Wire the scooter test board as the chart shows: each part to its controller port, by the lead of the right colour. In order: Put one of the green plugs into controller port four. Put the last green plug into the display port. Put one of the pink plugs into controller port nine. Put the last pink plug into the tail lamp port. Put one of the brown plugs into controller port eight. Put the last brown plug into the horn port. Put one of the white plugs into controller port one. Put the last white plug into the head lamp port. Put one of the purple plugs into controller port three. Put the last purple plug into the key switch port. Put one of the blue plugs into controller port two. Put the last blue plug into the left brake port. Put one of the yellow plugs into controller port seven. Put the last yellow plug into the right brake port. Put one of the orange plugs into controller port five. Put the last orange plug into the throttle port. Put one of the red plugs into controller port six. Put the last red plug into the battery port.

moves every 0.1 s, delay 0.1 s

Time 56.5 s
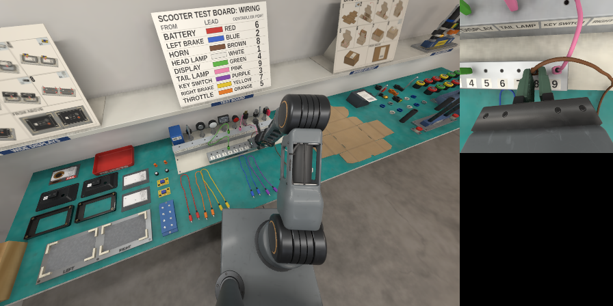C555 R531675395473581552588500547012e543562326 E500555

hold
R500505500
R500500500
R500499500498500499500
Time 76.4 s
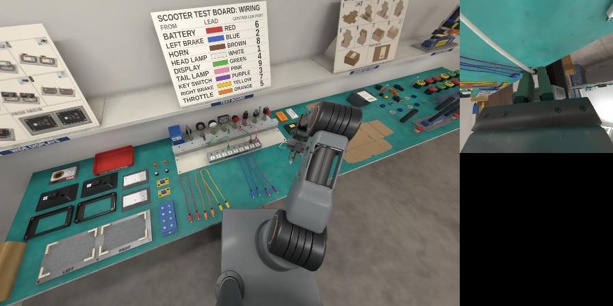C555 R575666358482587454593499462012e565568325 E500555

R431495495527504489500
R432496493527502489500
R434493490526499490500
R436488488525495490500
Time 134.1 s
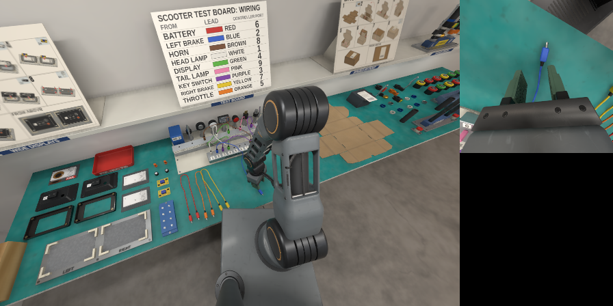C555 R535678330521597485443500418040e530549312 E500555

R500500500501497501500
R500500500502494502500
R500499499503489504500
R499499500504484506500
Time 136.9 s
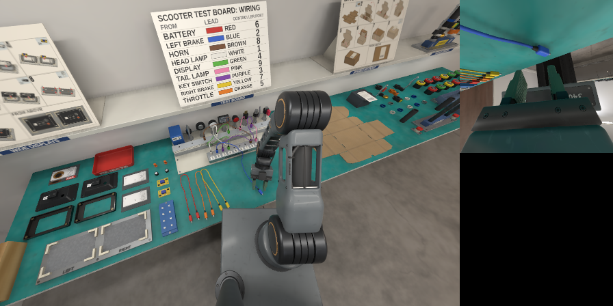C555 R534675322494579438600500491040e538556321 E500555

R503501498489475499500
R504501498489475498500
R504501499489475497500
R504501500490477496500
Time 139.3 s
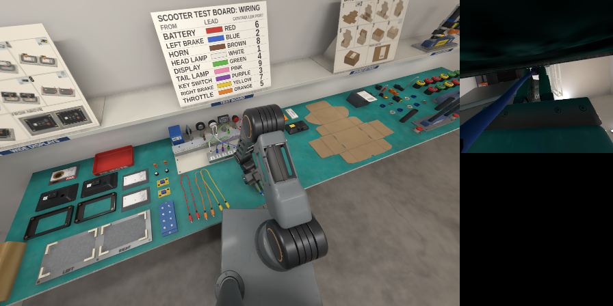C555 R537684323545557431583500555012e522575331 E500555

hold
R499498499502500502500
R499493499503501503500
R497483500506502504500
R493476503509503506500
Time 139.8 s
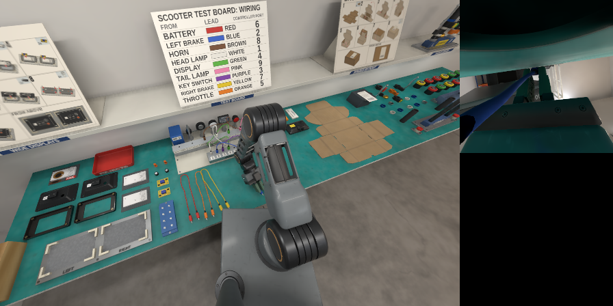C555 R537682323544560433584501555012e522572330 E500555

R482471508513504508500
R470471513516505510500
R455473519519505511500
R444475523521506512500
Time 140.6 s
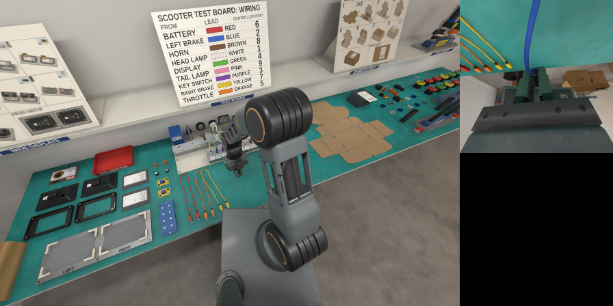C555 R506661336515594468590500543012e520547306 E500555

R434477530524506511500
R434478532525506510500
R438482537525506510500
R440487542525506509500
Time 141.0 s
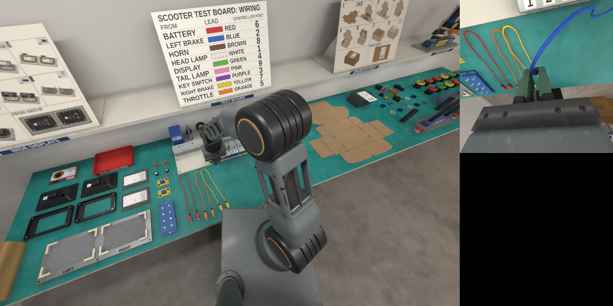C555 R479652349500600501594500535012e515544298 E500555

R444493548525507508500
R447498551525506508500
R456505549522505507500
R466511543518504505500
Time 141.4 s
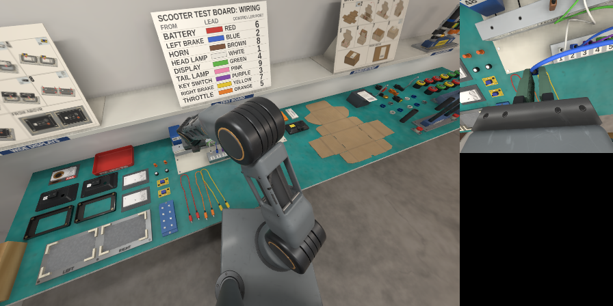C555 R455648368491593536597500526012e506550301 E500555

R479518535513503503500
R488524528509502502500
R496526521505501501500
R499524517503500501500
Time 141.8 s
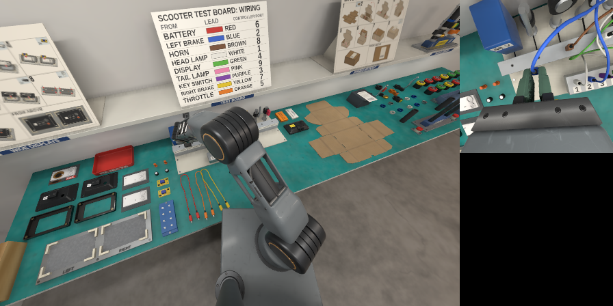C555 R445655383488584553598500521012e498561308 E500555

R501518512
R501512507501500500500
R500505503
hold
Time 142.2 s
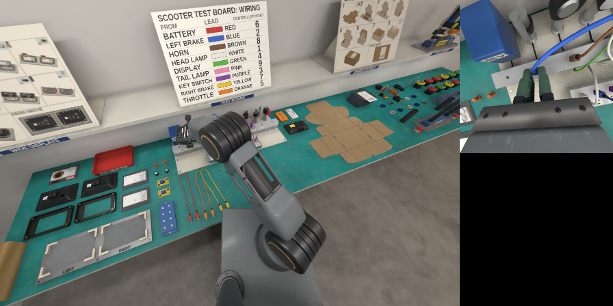C555 R445662388488582556598500521012e495567312 E500555

hold
hold
hold
R500504501500501500500
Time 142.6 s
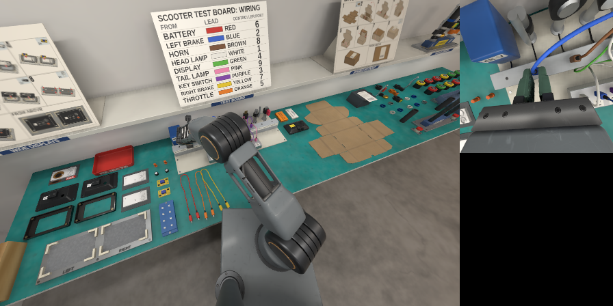C555 R445663388488582556598500521012e495568312 E500555

R501508502
R500510501
R500509501501500500500
R500510500
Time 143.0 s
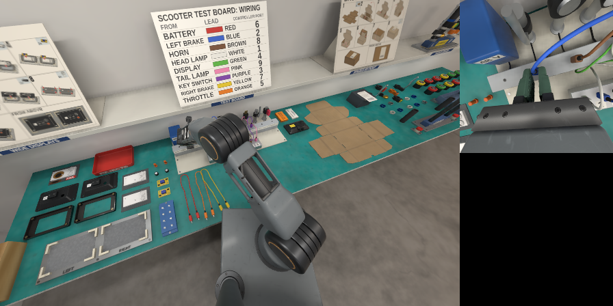C555 R445665389488582556598500520012e495570313 E500555

R500512500
R500515501
R500517501
hold
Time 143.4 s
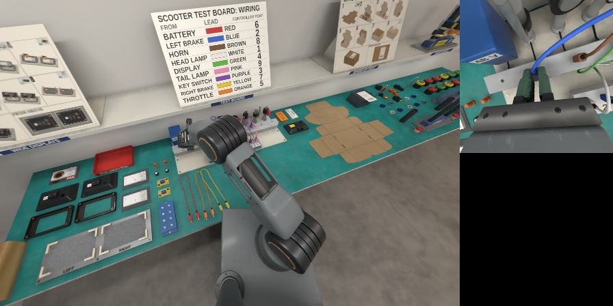C555 R445668389488581557598500520012e493571314 E500555

hold
R500506500
R501500500
R501499500
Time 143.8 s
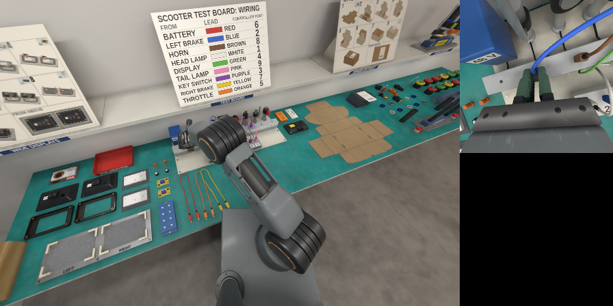C555 R445669389488581558598500520012e493572314 E500555

hold
hold
R500499500500500500510
hold
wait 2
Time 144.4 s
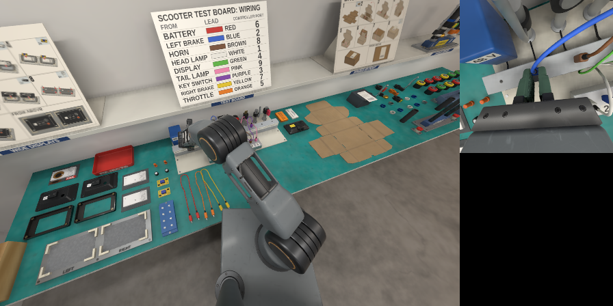C555 R445668389488582557598500520012e494571314 E500555

hold
hold
R501499499499500500500
R501496498
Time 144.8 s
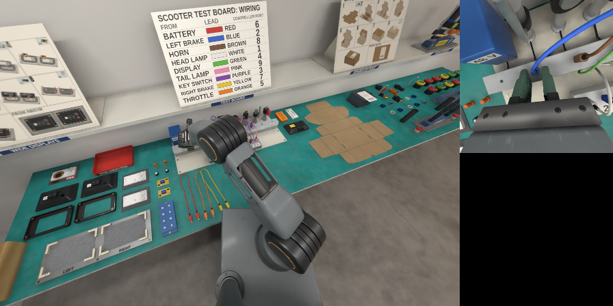C555 R445668389488582557598500520022e494571314 E500555

R501490494497500499503
R502483490495499498500
R504477483493499498500
R508474475489498497500
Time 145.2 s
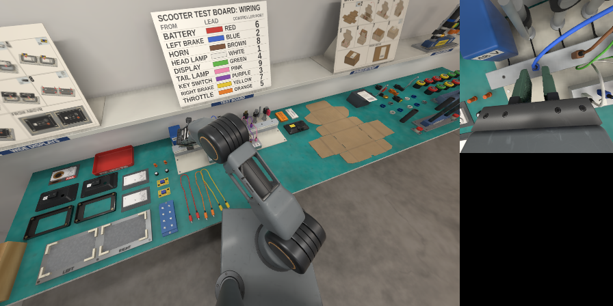C555 R445664386489584553598500521022e495568312 E500555

R511474465484497496515
R514477455479496495500
R519484448476496494500
R523493444474496493500
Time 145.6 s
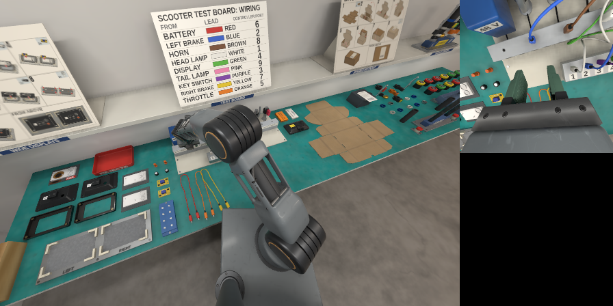C555 R450654373492593535597499525040e500557306 E500555

R527502442473496492500
R530509442473495491500
R532512442473495491500
R533514443473495490500
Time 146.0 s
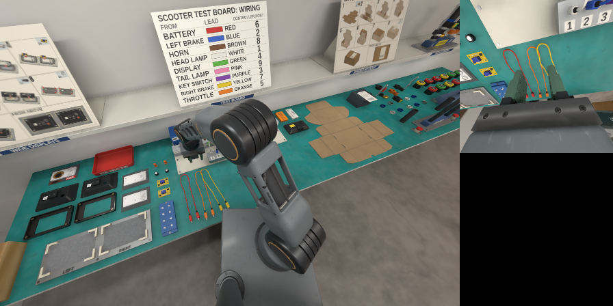C555 R460653349501600499595500531040e505551301 E500555

R533514443473496490500
R534514443473496489500
R532514446474495489500
R529516451476495489500
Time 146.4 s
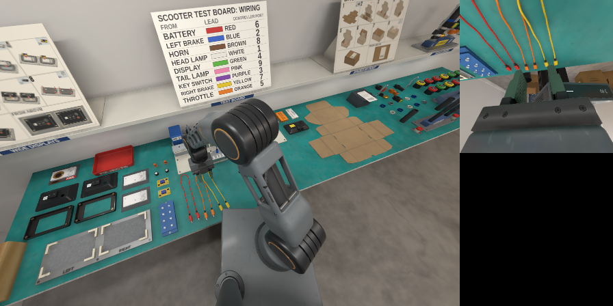C555 R473659326515592463593500537040e505551302 E500555

R525521458478496490500
R520525467480497490500
R515526475482497491500
R511524482485497493500
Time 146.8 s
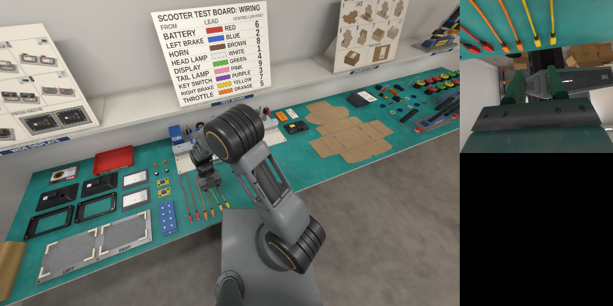C555 R483667308529573438590500543040e499559307 E500555

R508519488489498495500
R505514493493499496500
R503508496
R501503498499499499500
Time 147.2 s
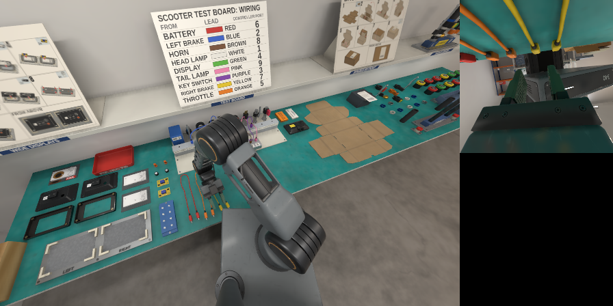C555 R487675302537558428589500546040e493569312 E500555

hold
R500500500500500500500
hold
R501500501500500500485
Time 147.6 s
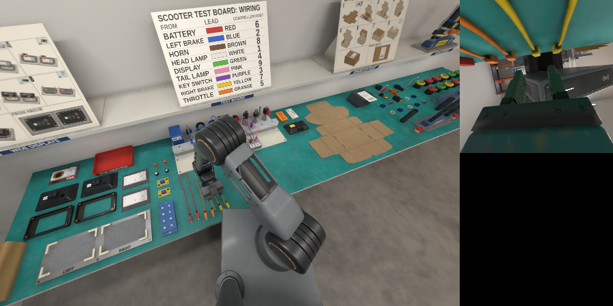C555 R487676302538557427589500546040e493570312 E500555

R502501502500499500500
R502504503500498500500
R502508503500497500500
R502512502
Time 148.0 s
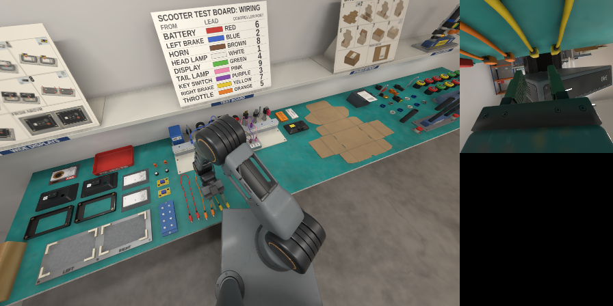C555 R487676302539557428588500547040e493571313 E500555

R501515501
R501515501
R500512500
R500507500
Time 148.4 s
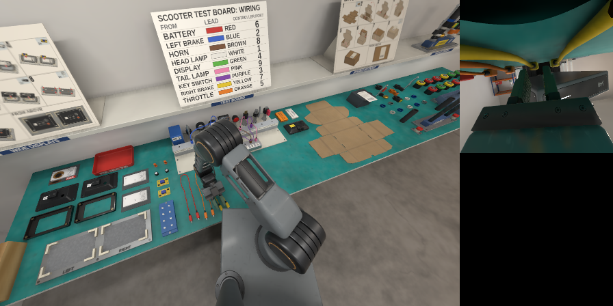C555 R488682303540557429587500549025e491576315 E500555

R500503500
hold
R500502500500500500475
hold
hold
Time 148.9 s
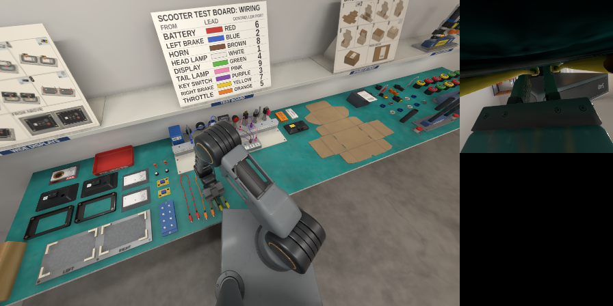C555 R488684303540557428587500549025e491577315 E500555

hold
hold
hold
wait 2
R500498500502500501500
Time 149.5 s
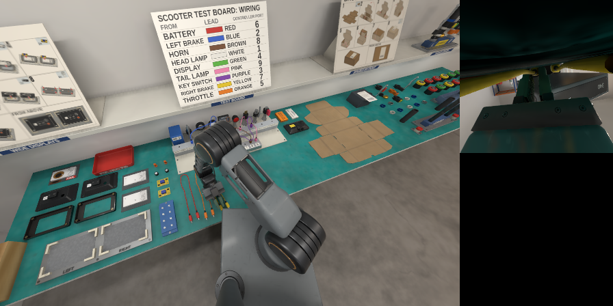C555 R488684303540557428587500549012e491577315 E500555

R500493500504500502500
R501483502506500504500
R502474505509500506500
R505465512513500508500
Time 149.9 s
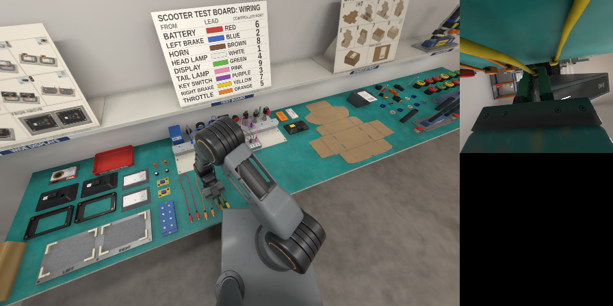C555 R488679304538563432587500549012e492572313 E500555

R509459521517500509500
R515454531519501510500
R519453539521501511500
R521455544522500512500
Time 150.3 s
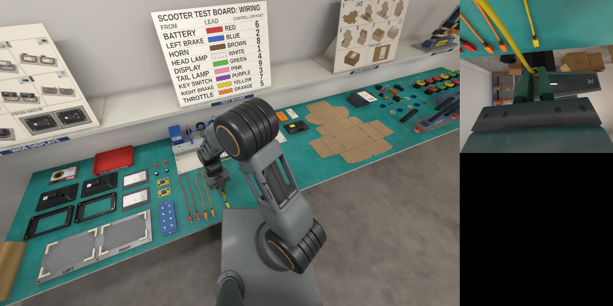C555 R493662314527583450588500548012e506552304 E500555

R523459548522500512500
R525471551522500512500
R527486555523500512500
R528503559523500512500
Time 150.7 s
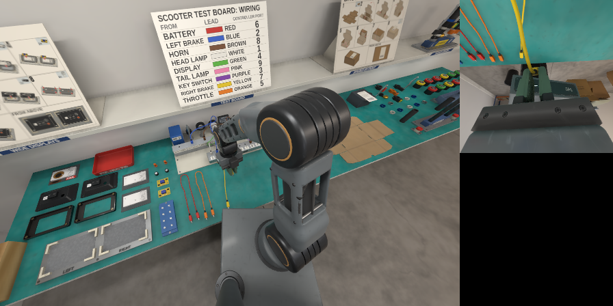C555 R502647334510597480588501548012e524539292 E500555

R530515562523500512500
R530522563523500512500
R530523561523500512500
R524520551520501510500
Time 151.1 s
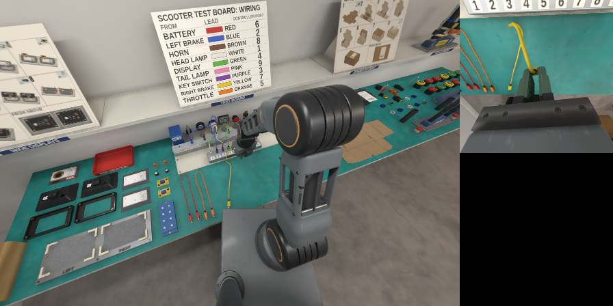C555 R514653359492599511588501548012e531540297 E500555

R519515540515501507500
R514513532512500506500
R512513530511500506500
R509514529511500505500
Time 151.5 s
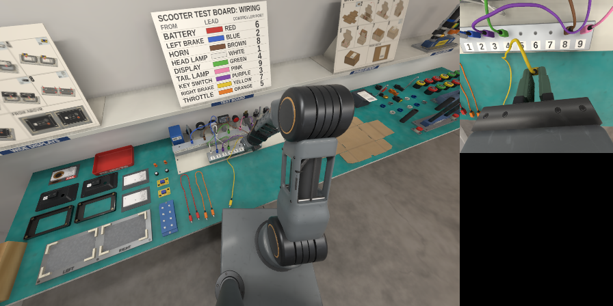C555 R522659375482593532588501547012e535545307 E500555

R505514528510500505500
R503514527510500505500
R499515525509500505500
R496515523508500504500
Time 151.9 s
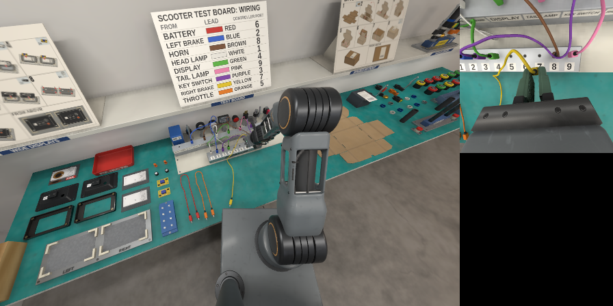C555 R525665386476586545588500547012e538551315 E500555

R495511517506500503500
R497507511504500502500
R499504505
hold
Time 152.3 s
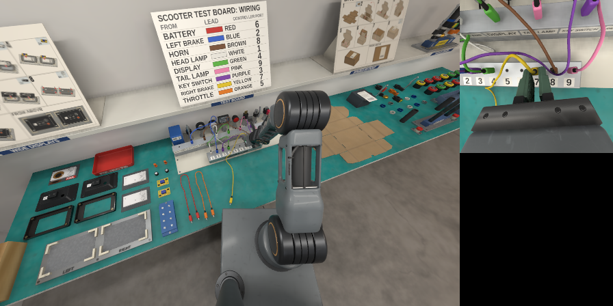C555 R523669392473582551588500547012e538556321 E500555

hold
hold
hold
R499505498
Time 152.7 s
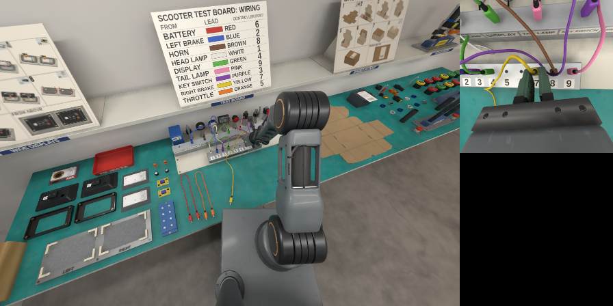C555 R523669392473582551588500547012e538557321 E500555

R499509497500501500500
R499511498
R500510499
R500510500
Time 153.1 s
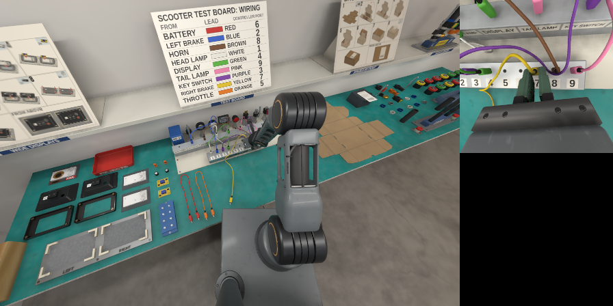C555 R523672392474582551589500546012e538558323 E500555

R500513500
R500515500
R500517500
R499513500
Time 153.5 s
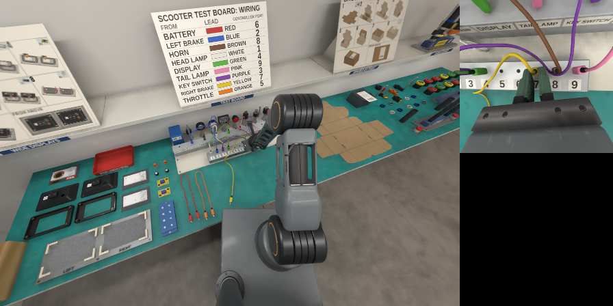C555 R523675392473581552589500546012e538561325 E500555

R499512500
R499507500
R499501500
R500500500
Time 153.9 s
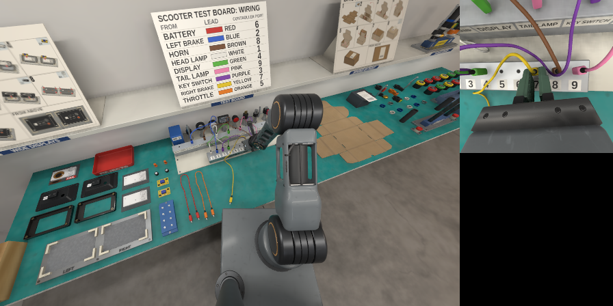C555 R523675392473581552589500546012e538561325 E500555

hold
hold
R500500500499500500510
hold
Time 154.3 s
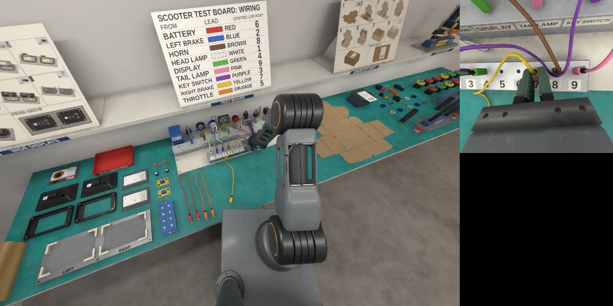C555 R523675392474582551589500546012e538561324 E500555

hold
hold
R500500499
R501496497
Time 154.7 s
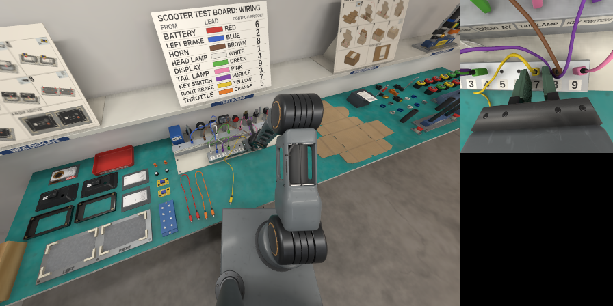C555 R523675392473582551589500546022e538561324 E500555

R503489495500500500518
R506478489
R510470482
R513465475
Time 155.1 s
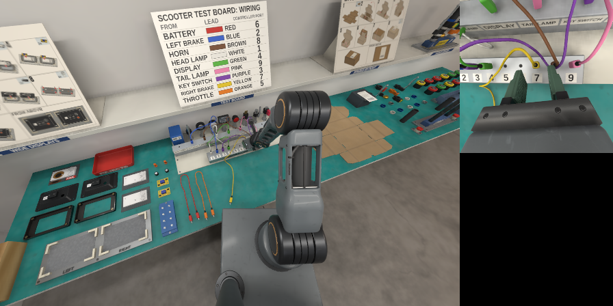C555 R524669388474582551589500546040e538557321 E500555

R516465470498500499500
R517469469496500498500
R517475470494500497500
R516483473492500496500
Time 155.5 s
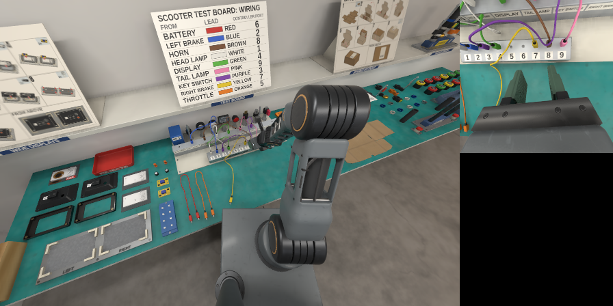C555 R531655376475584548589500546040e541544306 E500555

R515489475490501495500
R517498476488502494500
R518506475487502493500
R518515474484504492500
